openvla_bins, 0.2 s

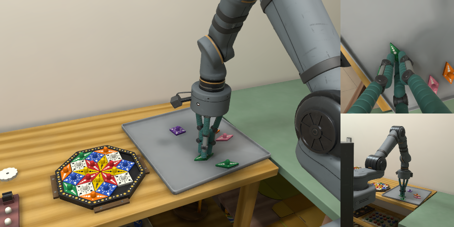R 98 106 847, -3 87 49, -73 -36 58, 11. Base. Camera 535, 3 -87 -49

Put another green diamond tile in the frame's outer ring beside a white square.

128 127 128 128 128 128 16 128 128 128
